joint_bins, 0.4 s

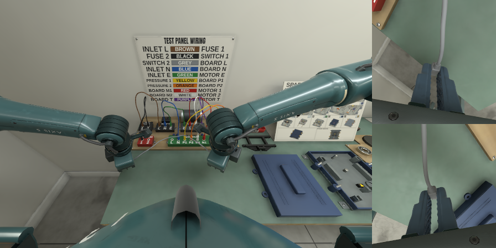R joints 108 28 -112 130 -94 84 43, 335 -126 138, 17 -23 -96, 82 -51 27, 10. L joints 107 48 -122 132 -105 78 21, 353 217 97, 14 19 -97, -88 -42 -21, 10. Torso joints 426. Base. Head 0 43. Camera 112 0 519, 73 0 -68, 0 -100 0

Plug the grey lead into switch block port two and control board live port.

128 120 138 118 107 108 170 0 134 159 131 127 117 94 134 0 126 128 128 128 128 128
